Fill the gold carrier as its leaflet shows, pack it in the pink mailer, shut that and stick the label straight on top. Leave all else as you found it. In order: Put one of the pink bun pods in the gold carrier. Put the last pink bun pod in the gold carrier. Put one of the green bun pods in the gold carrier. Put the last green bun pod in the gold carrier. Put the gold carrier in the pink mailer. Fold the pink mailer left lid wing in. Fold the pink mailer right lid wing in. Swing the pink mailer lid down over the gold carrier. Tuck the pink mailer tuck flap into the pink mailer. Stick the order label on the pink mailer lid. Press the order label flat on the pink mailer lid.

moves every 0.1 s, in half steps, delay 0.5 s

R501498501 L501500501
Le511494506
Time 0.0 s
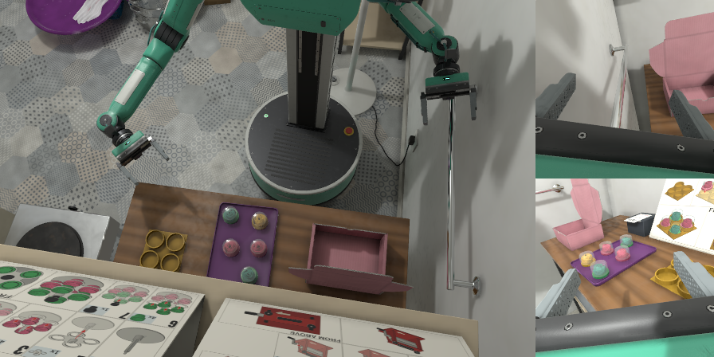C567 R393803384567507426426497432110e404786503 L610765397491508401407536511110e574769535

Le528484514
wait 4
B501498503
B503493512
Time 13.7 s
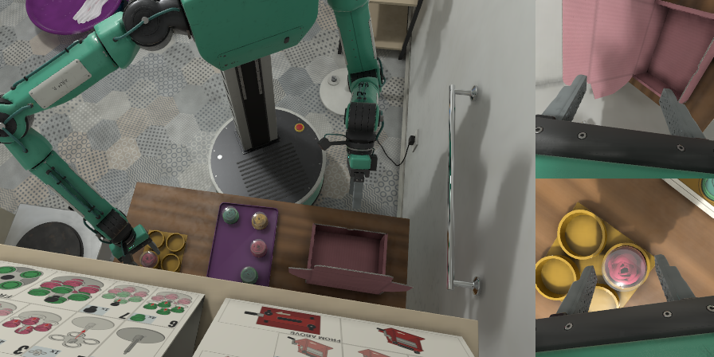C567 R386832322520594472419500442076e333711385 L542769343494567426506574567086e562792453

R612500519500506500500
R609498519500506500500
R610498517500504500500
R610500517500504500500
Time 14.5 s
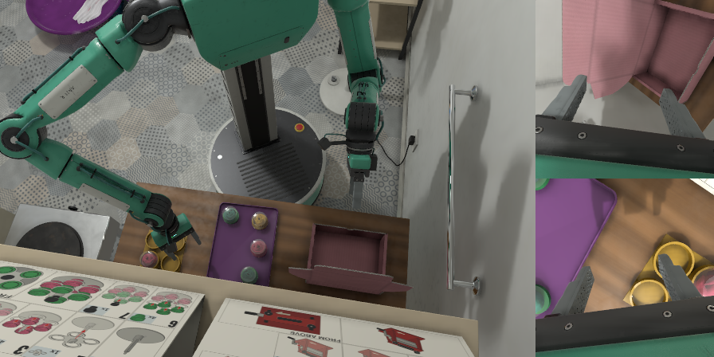C567 R425825327518594471415500447076e346721370 L542769344494567426506574567086e562792453

R603498516500504500500
R592498513500504500500
R568498511500504500500
R544498510
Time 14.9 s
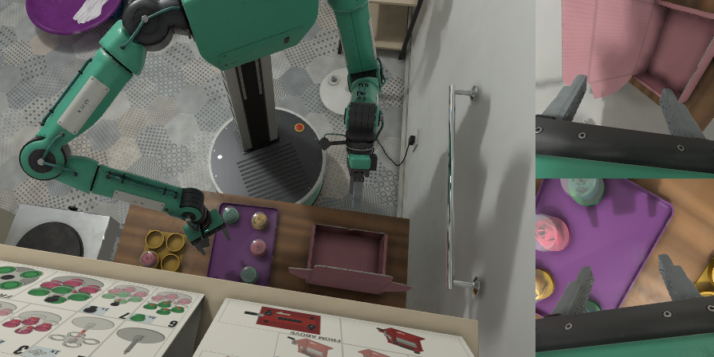C567 R450826330517594470413500451076e360730360 L542769344494567426506574567086e562792453

R520498506
R508498503
hold
hold
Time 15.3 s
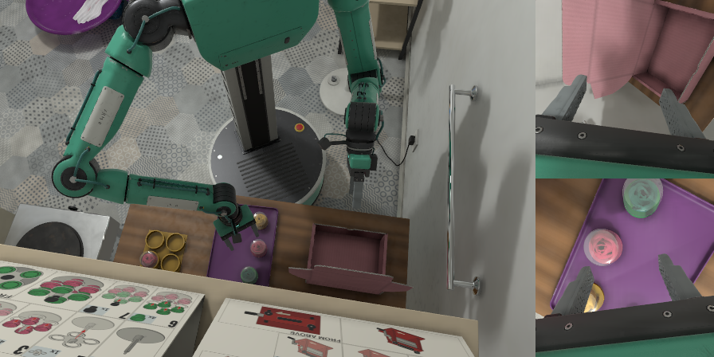C567 R468826333516594470412500453076e375738353 L542769344494567426506574567086e562792453

hold
hold
R497498503
hold
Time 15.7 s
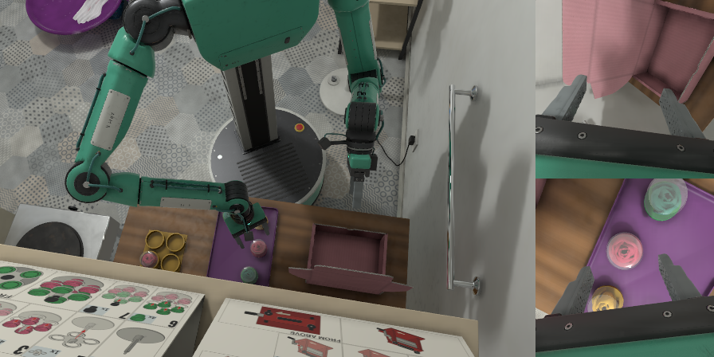C567 R472826333516594470411500454076e377739352 L542769344494567426506574567086e562792453

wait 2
R503516497
R507536490
R509550486
R510548484
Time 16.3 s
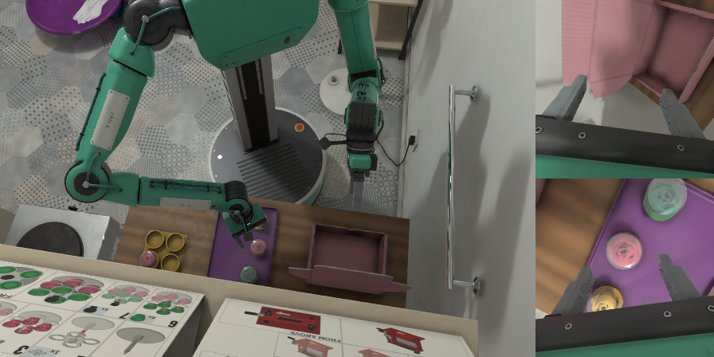C567 R471826333516594470411500454076e377739353 L542769344494567426506574567086e562792453

R506540489
R506526494
R501512499
hold
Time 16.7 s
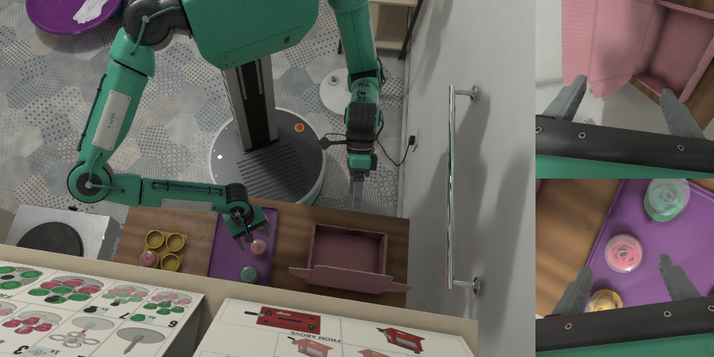C567 R472831332516594470411500454076e380741353 L542769344494567426506574567086e562792453

hold
R501498501500500500471
hold
hold
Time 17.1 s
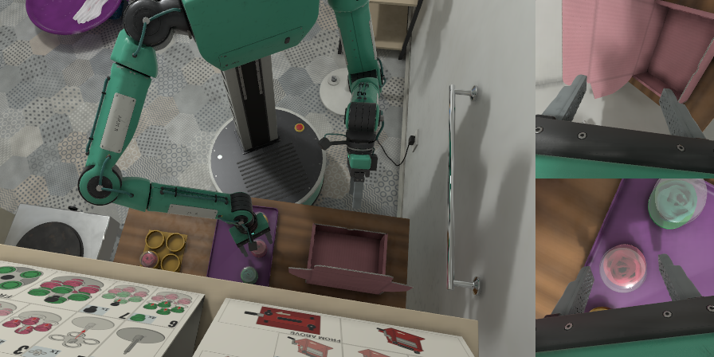C567 R473839329516594470411500454076e382745353 L542769344494567426506574567086e562792453

R500496503
R500492503499500499492
R500470503
R497444503
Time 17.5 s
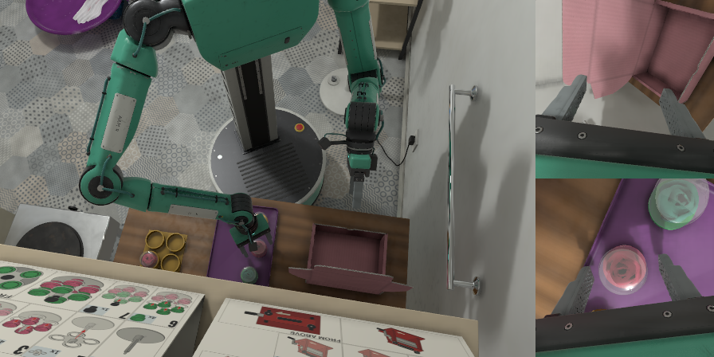C567 R473839329516594470411500454064e383745353 L542769344494567426506574567086e562792453

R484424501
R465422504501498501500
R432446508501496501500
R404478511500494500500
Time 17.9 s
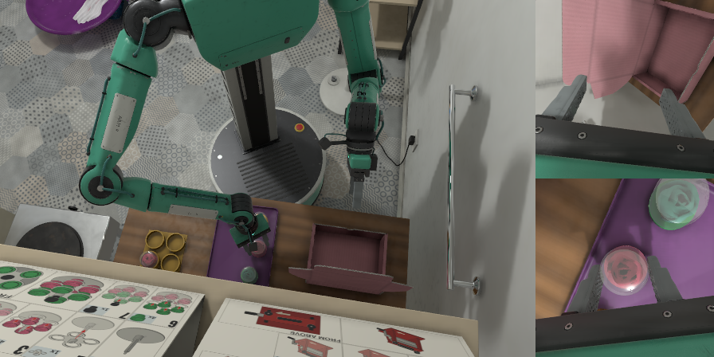C567 R473838329516594470411501454052e382744353 L542769344494567426506574567086e562792453

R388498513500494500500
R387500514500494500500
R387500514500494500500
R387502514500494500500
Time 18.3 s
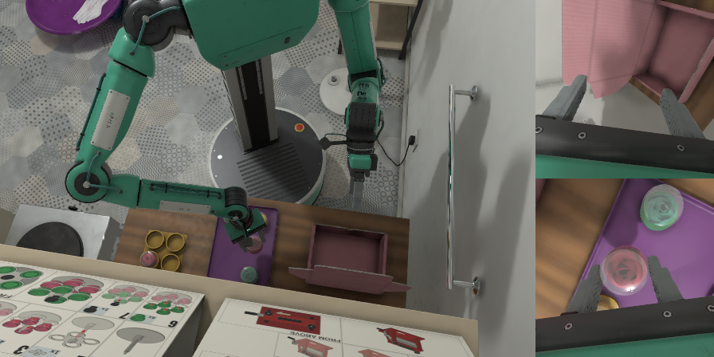C567 R468823330517594470412500453053e372735354 L542769344494567426506574567086e562792453

R388502513500494500500
R390500514500494500500
R388500515500492500500
R393502514
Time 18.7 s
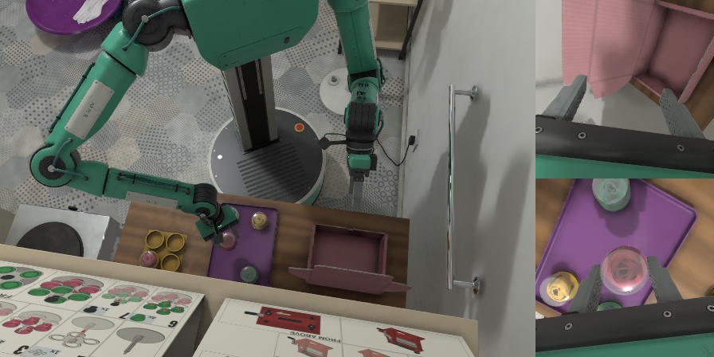C567 R446823332518594471414501449052e353726365 L542769344494567426506574567086e562792453

R412518511500496500500
R441536508500496500500
R470542504
R492534503
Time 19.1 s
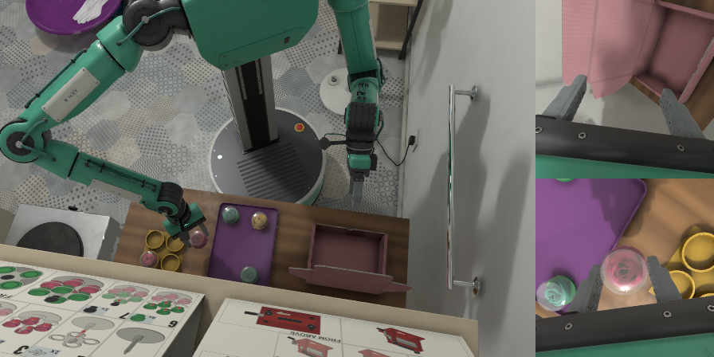C567 R419823335520594472417501444052e339717378 L542769344494567426506574567086e562792453

R500520503
hold
R501498504
hold
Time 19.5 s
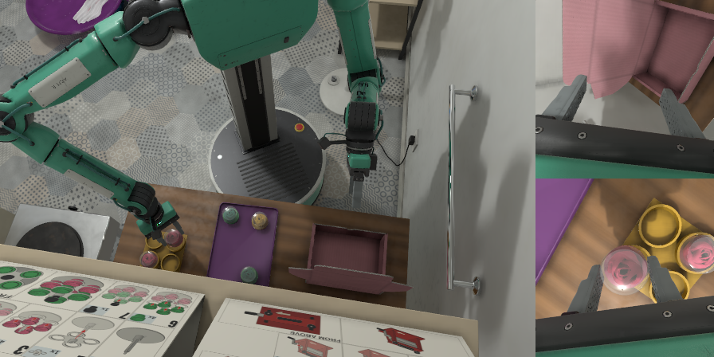C567 R406828336521594472418501442052e335714383 L542769344494567426506574567086e562792453

R503500503
R503512503
R503526503
R503530503
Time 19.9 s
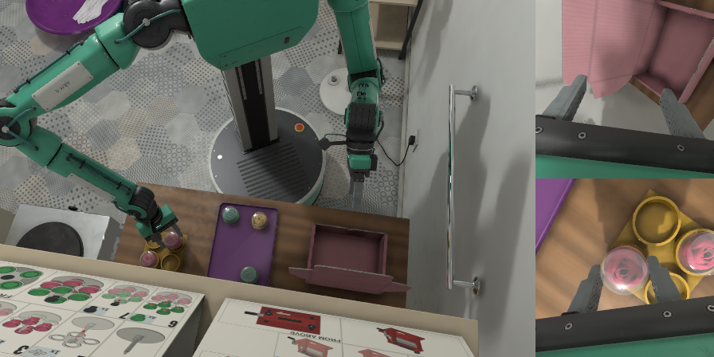C567 R405832336521594472418501442052e335715382 L542769344494567426506574567086e562792453

R501526501499500501516e514514483
R500514503
hold
hold
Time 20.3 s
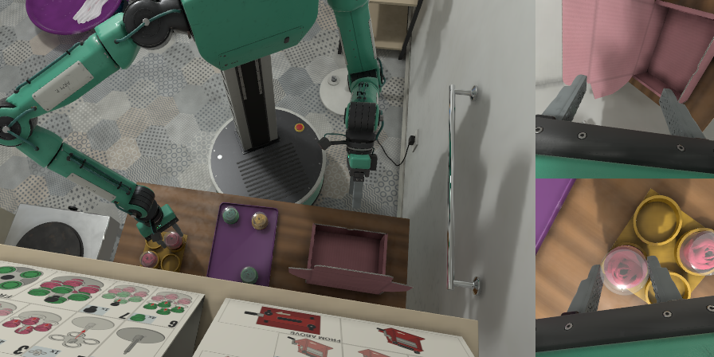C567 R405834336521594472418501442052e336717381 L542769344494567426506574567086e562792453

R503494503
R501474501
R503450503500500500508
R514434511
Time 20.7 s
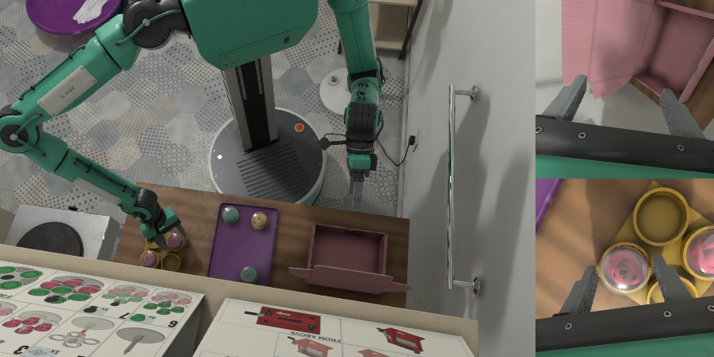C567 R406839336520594472418500442068e338719379 L542769344494567426506574567086e562792453

R532432521501502501500
R558454535501506501500
R581482547501508501500
R592498555501508501500
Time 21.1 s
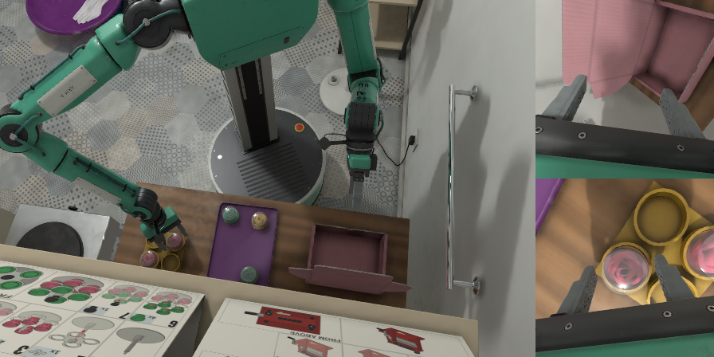C567 R405836336520594472418500442068e336716381 L542769344494567426506574567086e562792453

R592500555501508501500
R593500557501508501500
R590500557503508500500
R583498552503506500500
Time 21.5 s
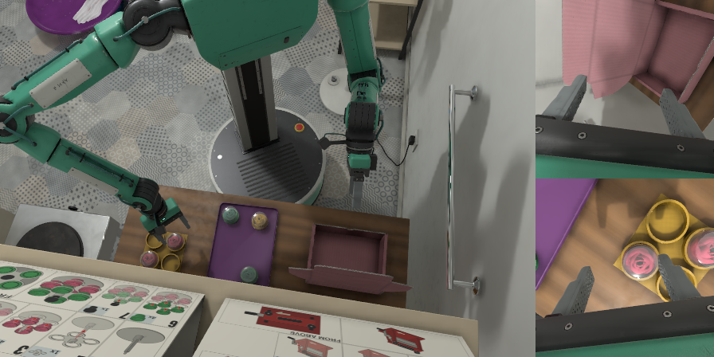C567 R414825341519594472417500445076e337716380 L542769344494567426506574567086e562792453

R573498545501506501500e557548463
R557498534e548536469
R537498523500502500500
R518498513500502500500
